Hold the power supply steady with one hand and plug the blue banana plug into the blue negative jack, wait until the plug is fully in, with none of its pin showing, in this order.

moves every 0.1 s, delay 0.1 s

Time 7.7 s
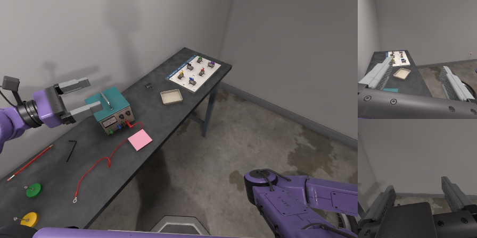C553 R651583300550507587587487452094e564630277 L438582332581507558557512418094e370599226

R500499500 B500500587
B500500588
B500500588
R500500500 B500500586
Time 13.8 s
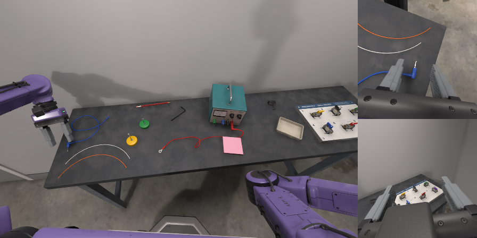C553 R651583299550507587587487452094e563630279 L384642323520579442405501469053e379564279

hold
hold
L500500500
L500501500500500500494
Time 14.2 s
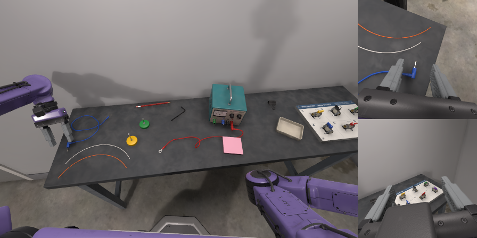C553 R651583299550507587587487452094e563630279 L384642323519579441405500469053e379564279

L500502499
L501504499500501500495
L502506498
L502507499500502500494
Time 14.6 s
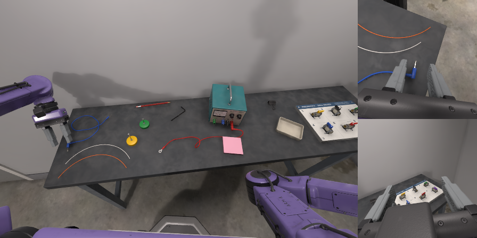C553 R651583299550507587587487452094e563630279 L384643323519579441405500469042e379565279

L502507499
L502506499500502500495
L502506498e498505498
L502507498500501500497
